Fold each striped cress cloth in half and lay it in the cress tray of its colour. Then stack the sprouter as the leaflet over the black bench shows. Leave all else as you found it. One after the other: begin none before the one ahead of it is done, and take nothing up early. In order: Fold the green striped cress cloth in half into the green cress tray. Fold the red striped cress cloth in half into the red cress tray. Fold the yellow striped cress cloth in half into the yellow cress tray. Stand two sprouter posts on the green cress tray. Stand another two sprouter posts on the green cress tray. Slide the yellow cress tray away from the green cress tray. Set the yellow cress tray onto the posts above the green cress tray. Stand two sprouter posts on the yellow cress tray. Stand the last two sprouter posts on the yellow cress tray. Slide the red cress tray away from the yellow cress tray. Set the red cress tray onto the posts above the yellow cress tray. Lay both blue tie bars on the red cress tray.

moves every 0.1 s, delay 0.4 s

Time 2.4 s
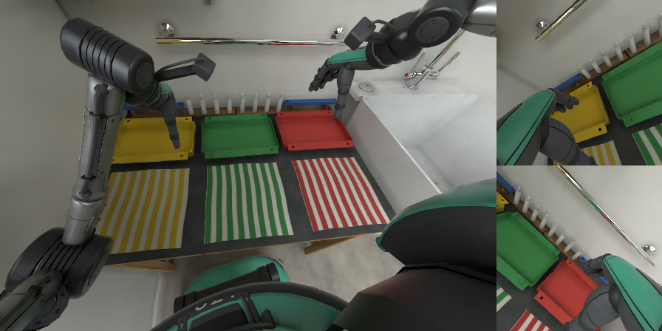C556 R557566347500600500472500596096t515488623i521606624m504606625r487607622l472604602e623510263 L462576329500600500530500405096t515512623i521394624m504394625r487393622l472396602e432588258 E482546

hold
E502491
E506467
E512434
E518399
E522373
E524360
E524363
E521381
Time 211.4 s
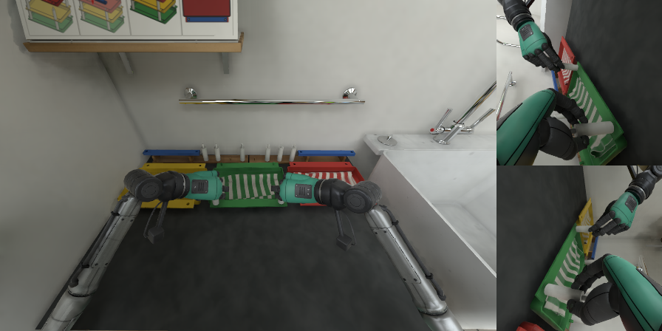C543 R532609333497572569400495501014t517531625i522560626m506559625r490543556l478542551e590604233 L477607333499579562400499500012t513469625i524441625m506442625r490457556l478458551e418604240 E500533

R498494499501500496500 L498500499t507471488i498522490
R499494499501500497500 L498500499501500498500
L499500500
hold
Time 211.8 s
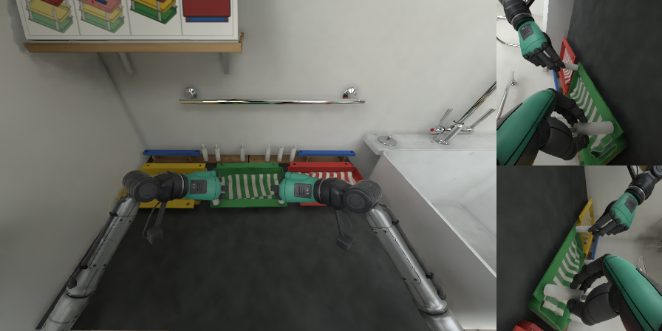C543 R531607333499572570400497501013t517531624i526559626m506560625r490543556l478542551e590604233 L477607333501579562400501500012t513468624i522440625m505443625r490457556l478458551e418604240 E500533

hold
Rt502531486m499490495
Lt508471488i491521490
hold
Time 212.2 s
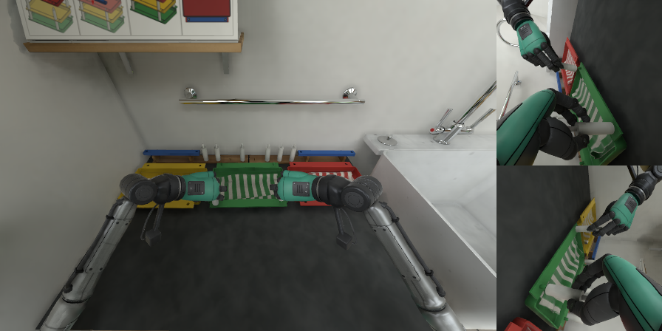C543 R531605333502571570400502501013t517531624i521560626m506559625r490543556l478542551e590603235 L476607333504578562400504501009t513467624i529442625m505445624r490457556l478458551e418605238 E500533

Rt502530488i499479491m500491496 Lt508473489i494522490m501506497
R499500500498500499500t501527489i499480491m500492496 L500499501498500499500t506477492i503519493m501502499r500500499
R499500501497500498500t501526490i499481492m500493497 L500499502496500497500t505478492i504518493
R498500501496500498500t501525491i498482493 L498500503495500495500t504478492i502520492
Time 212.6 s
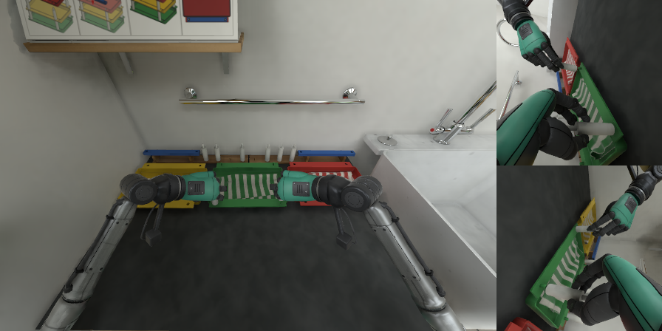C543 R531605333502571570400502501013t517531624i521560626m505559625r490543556l478542551e590603235 L476608333504578562400505501010t513467624i526440625m505445624r490457556l478458551e418605238 E500533

R498500501495500498500t503524491i497483493 L497501503494500495500t502486495i500516494m500498500
R498500500495500498500i496485494 L497500503494500495500t502487496i500515495m500498501
R498499501496500498500t505523492m500491496 L497499503495500496500
Lt502491497i499512496m500503498
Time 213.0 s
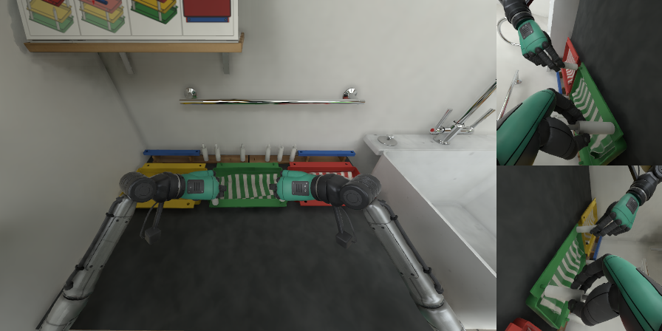C543 R531606333503573569400503501013t515531624i524559625m505560625r490543556l478542551e590603237 L476607334505579561400506500010t516467624i521439625m506446624r490457556l478458551e418604239 E500533

Lt501493498i498509497m500502498
Rt505523492 L500500500t501490497i498510496m500502498
Rm500492497 Lt502487496i497511496m500501499
Rt506523492 Lt501492498i498509497m500499500
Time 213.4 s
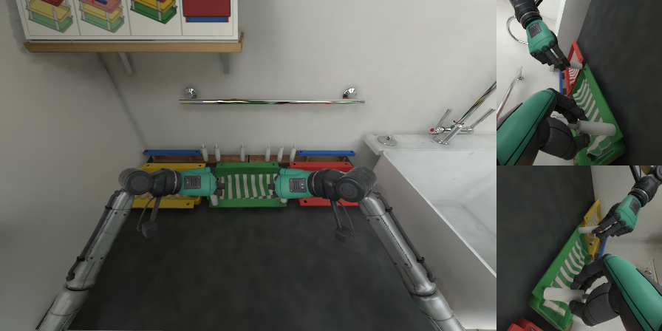C543 R530606333505577564400506501013t513531624i524559625m506561625r490543556l478542551e589603241 L475608335510583554401513500011t515468624i524440626m506444625r490457556l478458551e418604241 E500533

R500500499500500501500 L500500500499500500500t502489497i498510497m500501500
R500500499501500504500 L500500501498500501500t502486496i498512496m500502499
R501500499502500506500
R501500499503500508500 L500499502498500502500
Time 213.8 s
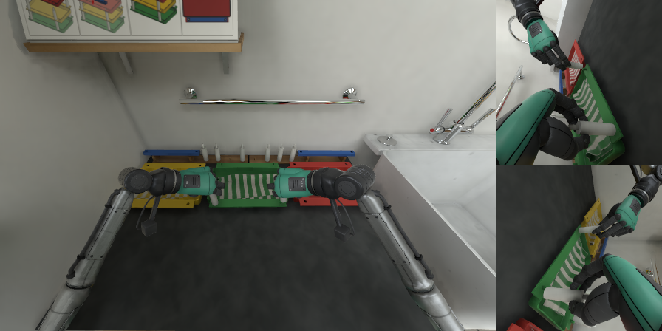C543 R530606333505577564400506501014t514531624i524558625m506561625r490543556l478542551e589603242 L475608335511584554401513500010t515468624i524440625m506446623r490457556l478458551e418604241 E500533

R502500499503500508500 L501499502497500502500e504500507
R501500499503500508500
R501500500502500505500 L501500501498500501500
hold
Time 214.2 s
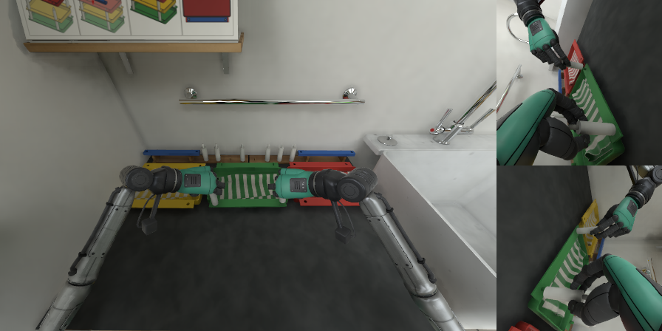C543 R530606333502576565400502501014t514531624i524559625m506560625r490543556l478542551e589603239 L475608335510585552401512499010t515468624i523440625m506446623r490457556l478458551e419604243 E500533

hold
hold
R501500500
R501501501
